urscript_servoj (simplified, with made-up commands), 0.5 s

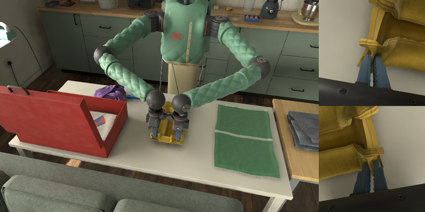R joints 86 21 -88 76 83 -86 -36, 936 -20 867, 7 0 -100, 100 1 7, 8. L joints 88 28 -92 78 85 -84 -39, 937 98 867, 7 0 -100, -100 0 -7, 7. Torso joints 580. Base. Camera 1752 170 1739, -76 -16 -64, -21 98 1
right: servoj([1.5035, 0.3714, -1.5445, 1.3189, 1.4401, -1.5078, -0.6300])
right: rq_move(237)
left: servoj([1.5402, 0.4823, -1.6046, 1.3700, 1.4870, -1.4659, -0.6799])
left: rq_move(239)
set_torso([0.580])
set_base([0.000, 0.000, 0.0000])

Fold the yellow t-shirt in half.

right: servoj([1.5467, 0.4417, -1.5473, 1.5015, 1.4096, -1.5022, -0.5142])
left: servoj([1.5769, 0.5578, -1.5919, 1.5593, 1.4359, -1.4619, -0.5639])
left: rq_move(245)
set_torso([0.581])
set_base([0.000, 0.000, 0.0001])
